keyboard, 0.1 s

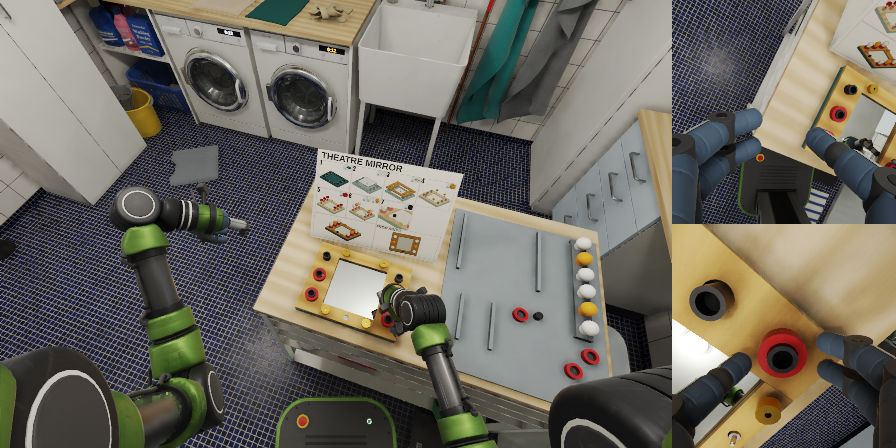R 150 909 276, 1 100 -2, 46 -2 -89, 48, tips 0 -33 145, 12 32 147, -12 32 147. L -249 681 408, 19 94 28, 98 -21 5, 32, tips 0 25 146, 12 -24 147, -12 -24 146. Base. Head 0 57. Camera 967, 0 84 54, 100 0 0

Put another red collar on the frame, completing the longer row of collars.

R> d20 r3 s6 k1 q2 l1 L> x1
